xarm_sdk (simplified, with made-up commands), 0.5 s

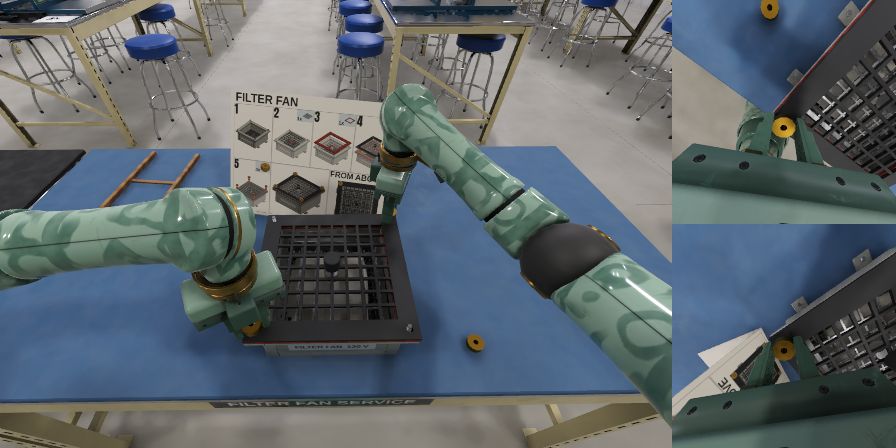R 585 -109 134, 0 -1 -100, -93 37 0, 27. L 345 127 133, 0 1 -100, 46 -89 -1, 29. Base. Head 0 46. Camera 147 0 551, 69 0 -72, 0 -100 0
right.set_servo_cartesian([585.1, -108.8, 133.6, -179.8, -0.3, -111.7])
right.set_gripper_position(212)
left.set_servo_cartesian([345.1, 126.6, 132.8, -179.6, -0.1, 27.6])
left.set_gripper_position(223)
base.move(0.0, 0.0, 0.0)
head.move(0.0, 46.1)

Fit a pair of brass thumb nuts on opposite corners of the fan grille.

right.set_servo_cartesian([586.3, -110.7, 131.0, -179.8, 0.1, -167.9])
right.set_gripper_position(134)
left.set_servo_cartesian([346.0, 124.1, 128.3, -179.9, 0.4, -31.2])
left.set_gripper_position(144)
base.move(0.1, 0.1, 0.0)
